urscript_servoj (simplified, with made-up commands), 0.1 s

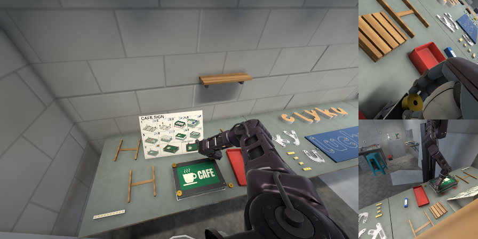R joints 65 51 -123 76 52 -65 149, 404 -430 897, 0 0 -100, -9 -100 0, 18, tips 13 24 104, 20 55 106, 4 54 105, -8 33 52, -17 33 47. Torso joints 879. Base. Head -28 42. Camera 126 -43 1607, 66 -34 -67, -47 -89 0
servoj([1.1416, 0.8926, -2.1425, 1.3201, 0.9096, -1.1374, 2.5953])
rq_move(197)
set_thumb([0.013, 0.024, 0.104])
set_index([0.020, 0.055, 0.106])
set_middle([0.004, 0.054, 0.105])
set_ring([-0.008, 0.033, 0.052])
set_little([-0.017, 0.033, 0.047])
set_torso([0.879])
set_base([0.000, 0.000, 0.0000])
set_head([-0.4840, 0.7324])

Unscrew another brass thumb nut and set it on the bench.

servoj([1.1206, 1.0205, -2.1517, 1.4842, 0.5214, -0.9740, 2.4159])
rq_move(243)
set_thumb([0.014, 0.038, 0.100])
set_index([0.019, 0.045, 0.102])
set_middle([0.004, 0.048, 0.102])
set_ring([-0.008, 0.033, 0.051])
set_little([-0.017, 0.033, 0.046])
set_base([0.000, 0.000, -0.0003])
